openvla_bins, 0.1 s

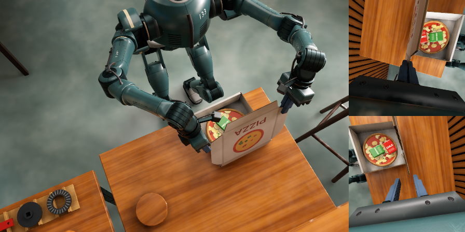R 97 92 979, 40 45 80, 39 71 -59, 34. L 371 -24 1015, -10 65 75, -38 -72 58, 2. Base. Camera 1189, -3 -38 -92

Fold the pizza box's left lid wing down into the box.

137 124 129 128 126 129 60 128 128 128 128 128 128 0 128 128 128
